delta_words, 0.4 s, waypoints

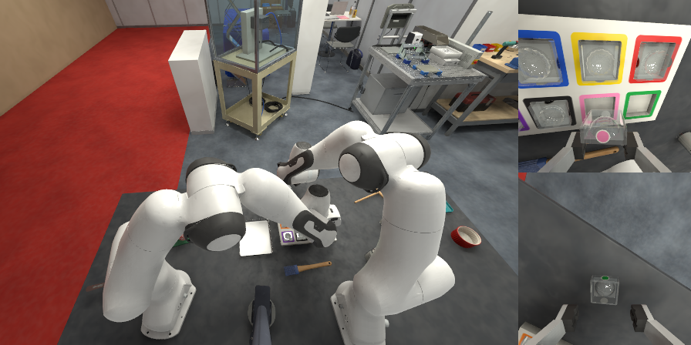R 164 854 654, -11 99 1, 79 8 60, 56. L 257 850 384, 16 98 -10, 98 -15 12, 39. Camera 1730, 0 76 65, 100 0 0

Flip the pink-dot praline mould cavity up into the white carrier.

R left 1 down 29 near 5 tipnear 1 cw 2 tipright 6 L down 28 away 6 tipaway 2 cw 1 tipleft 5 close 10
